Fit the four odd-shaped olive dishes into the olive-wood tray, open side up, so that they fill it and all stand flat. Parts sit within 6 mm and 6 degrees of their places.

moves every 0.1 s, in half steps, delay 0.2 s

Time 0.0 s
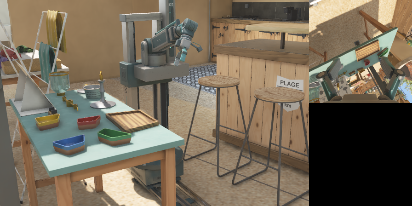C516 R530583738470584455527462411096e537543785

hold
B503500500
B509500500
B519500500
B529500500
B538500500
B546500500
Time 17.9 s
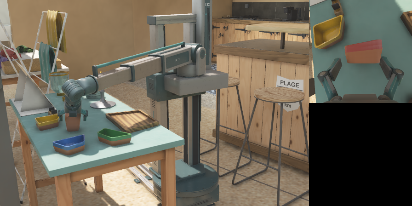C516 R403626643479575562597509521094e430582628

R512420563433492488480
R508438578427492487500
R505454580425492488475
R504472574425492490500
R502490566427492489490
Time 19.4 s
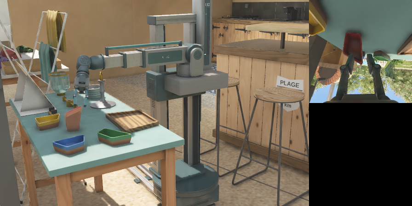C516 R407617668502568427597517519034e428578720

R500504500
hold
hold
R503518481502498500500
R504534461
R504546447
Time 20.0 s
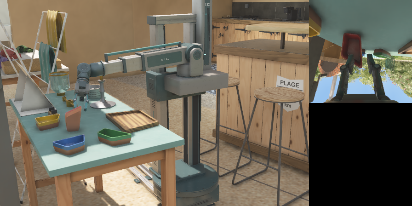C516 R407621667504561421597517518034e427585723

R503544445
R503534457
R501524469
hold
R501504494
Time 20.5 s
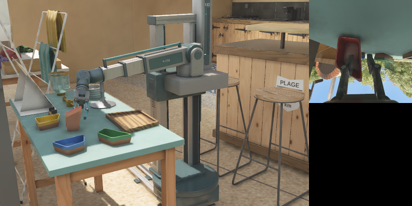C516 R408629658505561421597517519034e427591714

hold
R500500500500500500466
hold
hold
hold
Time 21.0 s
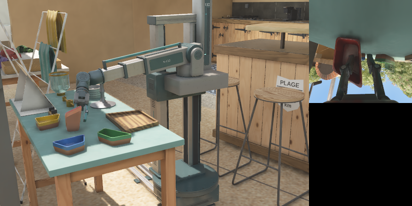C516 R408630655505561421597517519034e427593713

hold
hold
hold
hold
hold
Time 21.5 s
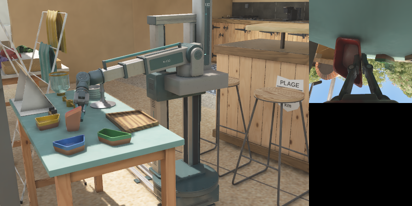C516 R408630656505561421597517519005e427593713

hold
R502478502505500503500
R509458505513498504500
R535442519532498509500
R564442534551498514500
R593460550566498520500
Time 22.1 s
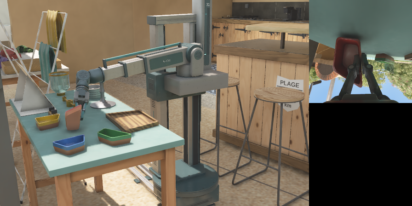C516 R408628656504564423596517520005e428589712

R609482560572498521500
R618498566574498521500
R620502568574498521500
R620500568574498521500
R620500566576498520500
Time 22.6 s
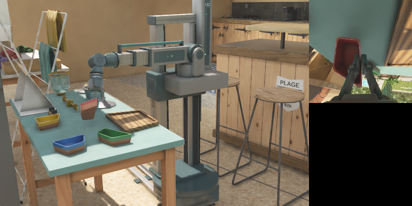C516 R428620666495591460594518530005e450570704

R618500566574498521500
R618502566570498519500
R620508566561498517500
R617514562551498514500
R610522557538498510500
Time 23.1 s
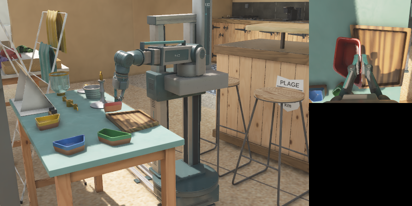C516 R454621681480597514591513540005e480567693

R599526551525498506500
R577524540514500502500
R555518530
R531510515504500499500
hold
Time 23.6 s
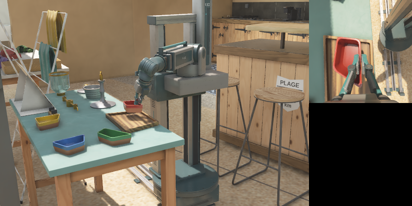C516 R476625693472588539589509544005e504575693

hold
hold
R502510498498498502500
R504524497
R504534499498496502500
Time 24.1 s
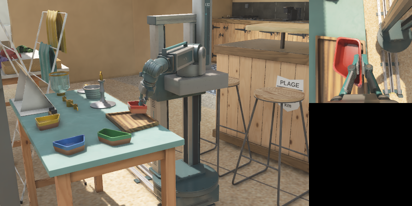C516 R480626695472587541589508545005e507577694

R504534501
R502526502
R502516500
hold
hold
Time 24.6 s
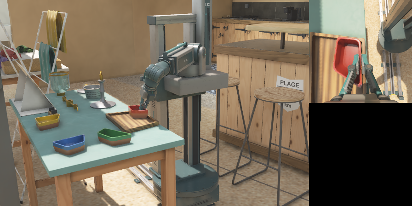C516 R481633695470587539588509546005e508582695

R500504500500502500514
hold
hold
R500504500500500500500
hold
hold
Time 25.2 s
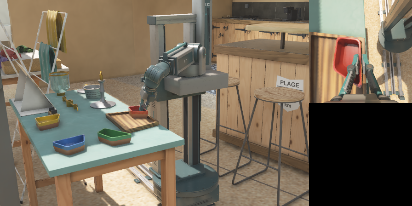C516 R481634695470587539588509546012e508582695

R500496498
R507478491
R513456480
R516432459500494498500
R507422442499488496503
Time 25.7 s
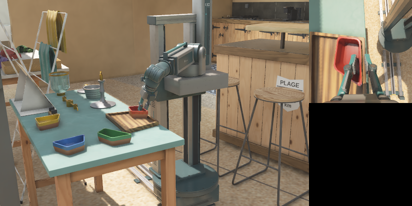C516 R482632694470587539588510546020e509582695

R480440422496472490500
R447466411494458487500
R424488403494448485500
R414498402494444485500
R414502402494444489500
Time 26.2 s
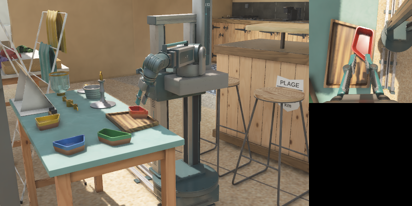C516 R478619679469590532579506561023e507570685

R412504405493442491504
R414504404493442493500
R412504405493442495500
R414504402493442497500
R414502402494440499503
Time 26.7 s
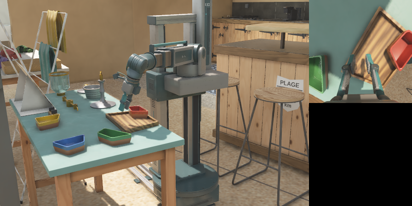C516 R459620658467594513546503589027e491568673

R414502404494440501500
R414502404495440505500
R414502404495442507500
R414502402493442509503
R412504405494442511500
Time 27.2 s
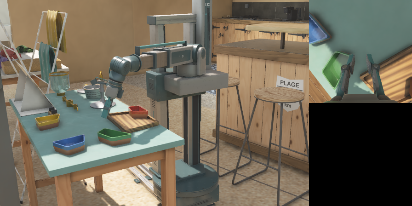C516 R440620636465594494503507600030e474568662

R414506404494442513500
R417508408496446515500
R424510415496450515500
R438510431496460513500
R453510449496470511500
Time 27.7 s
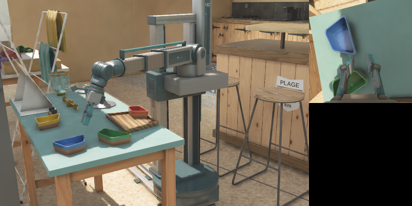C516 R421622615464590476460508591033e457571650

R473506472497482507500
R488502488
hold
hold
hold
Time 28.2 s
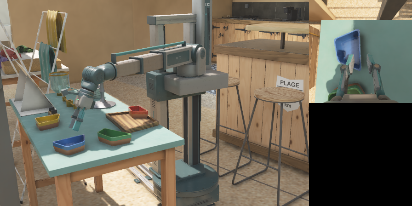C516 R413623607464588468444507583033e448574645

R494520491
R487540482
R480556475
R478556477
R481544483
R486530490
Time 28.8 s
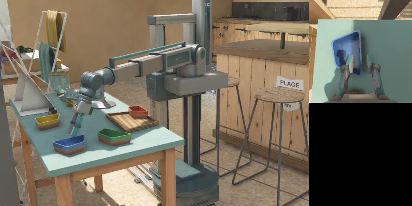C516 R411630604464587468444507583033e446578643

R493516493
hold
hold
R500500500500500502467
hold
hold
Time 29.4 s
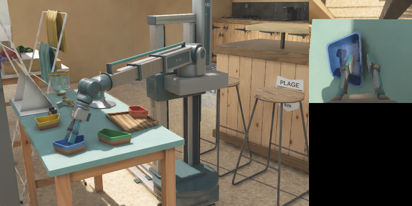C516 R408635601464587468444507583033e444584640

hold
hold
hold
hold
hold
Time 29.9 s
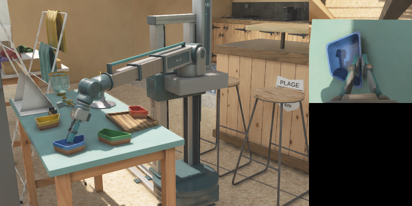C516 R408635602463587468444507583005e444584640

hold
hold
R500476500
R502450502500498500500
R510418511500494500500
R524404525500486498500
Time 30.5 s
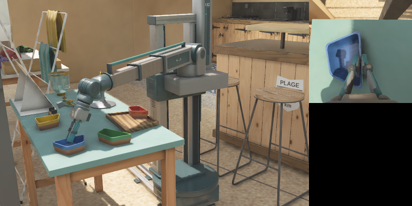C516 R408635602463587468444507583005e444584640

R548420549500472500500
R572448574498458500500
R589476589498450500500
R594490596498446500500
R596496596500444500500
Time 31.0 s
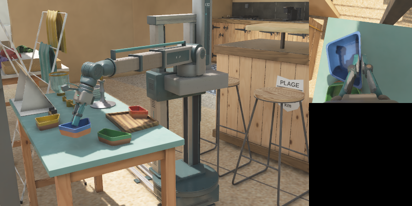C516 R416618609469587463432507573005e449569650

R598500596500444500500
R596500596500444498500
R596500596500444498500
R596498596500444498500
R598498596500444500500
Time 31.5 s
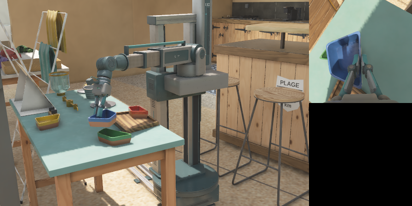C516 R437617630486587453408507539005e461569676

R597500598500444500500
R597500598500444500500
R594502594500446498500
R587506587502450498500
R568514568502460498500
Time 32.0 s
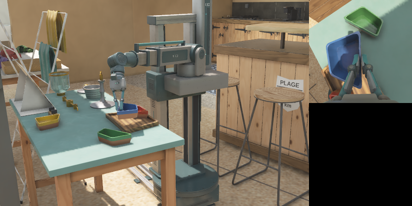C516 R458617651507587451400506497005e471569697

R544520548502472500500
R522516525
hold
hold
hold
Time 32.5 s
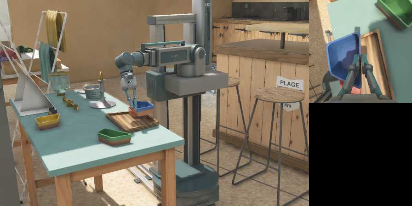C516 R472620665520587455405507470005e478571709

R500512500499498496500
R500528498
R498546498501498496500
R500554500
R502552502
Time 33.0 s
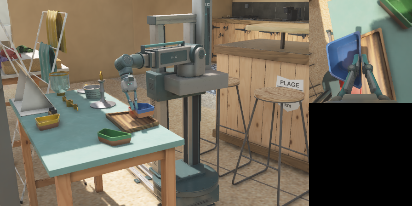C516 R472623665522587456405508469005e477573709

R507544503
R506530501
R504516501
hold
hold
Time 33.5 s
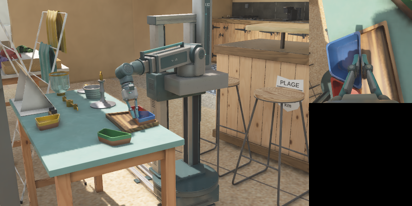C516 R473633666523587456406509469005e477582708

hold
R500502500500500500514
hold
hold
hold
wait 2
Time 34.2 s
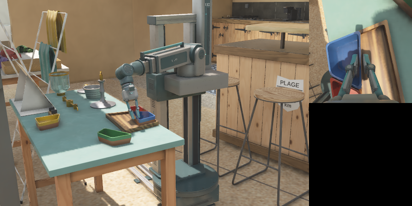C516 R473633666523587456405509469020e477582708

R497488507
R491466518
R477440532
R458422541
R429430540500502502503
R399456530499506504500
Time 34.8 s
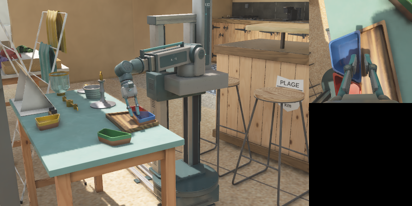C516 R471628668523587456405509469020e476578711

R378482519499508506505
R366496511499508506500
R364502510499508508500
R364504510499508508500
R364504510499508508504
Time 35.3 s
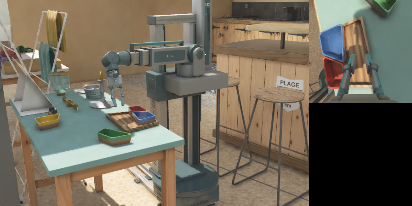C516 R450619675518587455404506472025e460571715

R364504510499508508500
R364504510499508508500
R366504509499508508500
R366504509499508508504
R366506509499508508500
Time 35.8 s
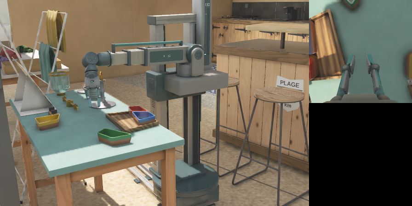C516 R420620677511588453402500478029e435571716

R368508509499508508500
R372510508499508506500
R388512508499508506500
R410512506
R442510503501504504500
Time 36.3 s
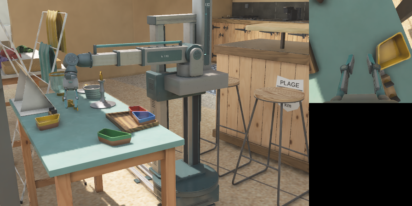C516 R390621678504588452402495483033e411572716

R470504503
hold
hold
hold
R500520486
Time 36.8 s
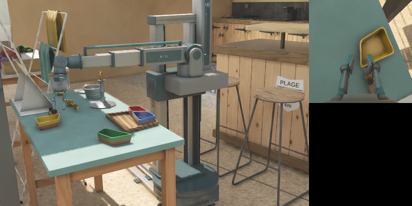C516 R378623679500588452401493486033e400573716

R500540474498500502500
R499556466
R499558468
R500546474
R501532482
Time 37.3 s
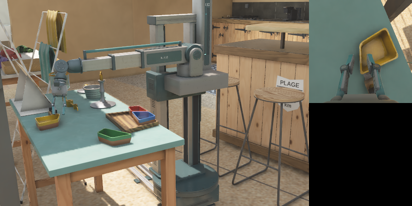C516 R378630675499587452401492486033e401578714

hold
R500506498
hold
R500500500500502500467
hold
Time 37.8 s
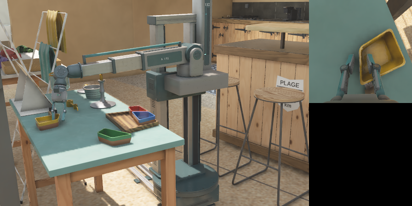C516 R378635672499587451401492486033e401584710

hold
hold
hold
hold
hold
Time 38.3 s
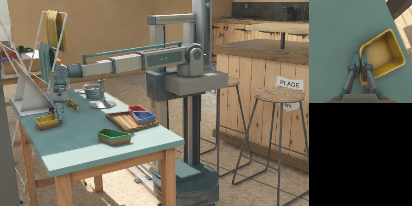C516 R378635672499587451401492487006e401584710

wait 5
R498500500
hold
hold
hold
R500476502
R502452502
R512420500500508500500
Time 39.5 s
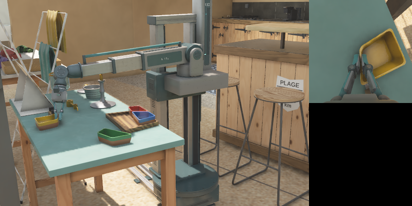C516 R377635672499588452401492487005e401584710

R528404500500518500500
R561418500500540500500
R591446502500558500500
R611476500498570502500
R616490502498574502500
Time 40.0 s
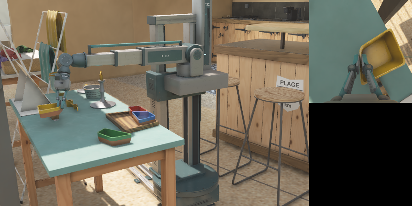C516 R384619672492588453400492503005e407571710

R616496502498576502500
R616498502500576500500
R616498502500576500500
R616498502500576500500
R616498502498576500500
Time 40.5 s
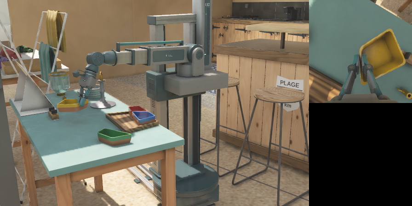C516 R409617673467588465418491556005e445569708

R616500504498576500500
R616500504500578500500
R616500504500578500500
R614500502500574500500
R608504503500568500500
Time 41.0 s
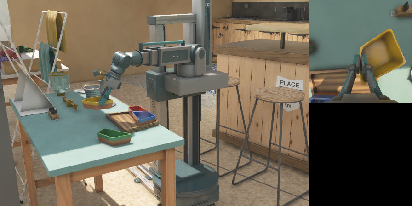C516 R435617673453588489463492592005e475569700

R583512503500554500500
R557518503500538500500
R531516501500522498500
hold
R504502499
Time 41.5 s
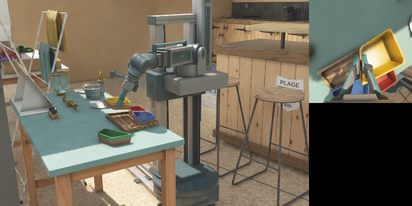C516 R454619674452587509505492600005e494570691

R500500500502500500500
hold
hold
R500512498504500501500
R499528494
R499544494
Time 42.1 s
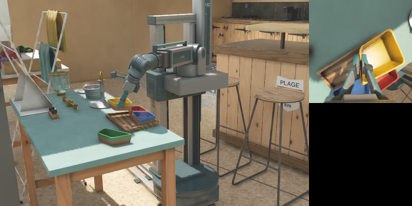C516 R455620674453588511507492599005e495571690

R500554498502500500500
R500552500
R500546502
R500530500
R502518502
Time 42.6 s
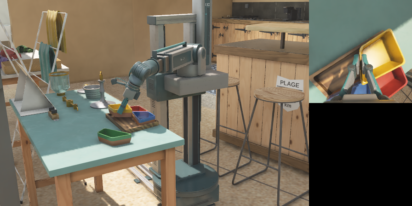C516 R455629673453587512507490599005e494579688

hold
hold
R500504500500500500514
hold
hold
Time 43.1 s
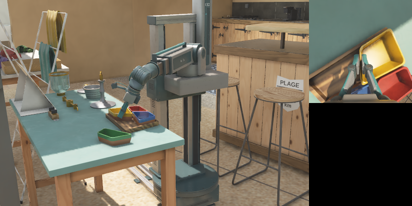C516 R455633673453587512507490599005e494582688

R500502500
hold
hold
R502496500
R514476496
R527452490
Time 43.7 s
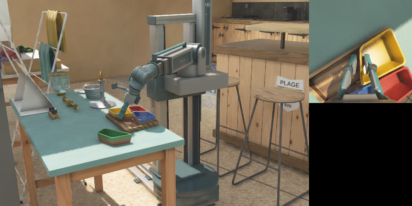C516 R455634673453587512507490599020e494582688

R538430474498504500500
R543422451496510501505
R532442418494520501500
R519472388492528501508
R506496370490534502500
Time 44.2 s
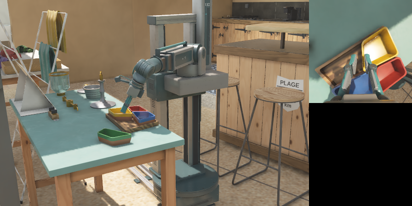C516 R461623669453587512509491599020e499574685

R500504362488536504503
R501506364488536504500
R499508365488536504500
R499512368488534504500
R499514377488532504500
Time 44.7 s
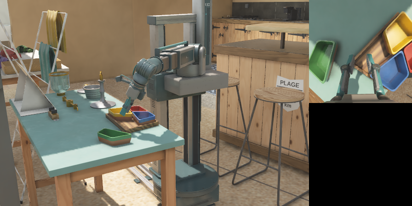C516 R463620642454587517533499594031e498571656

R500514401490526504500
R501512427492520503503
R501508457
R501504480498504500500
hold
